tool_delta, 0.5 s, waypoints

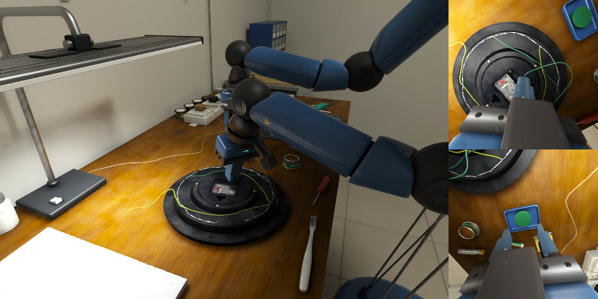R 38 340 791, 0 100 0, -91 0 42, 53. L 13 363 572, -16 94 30, 89 0 45, 0. Camera 428, -1 46 89, 100 2 0

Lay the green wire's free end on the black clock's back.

R500500500 L481453492500500500538
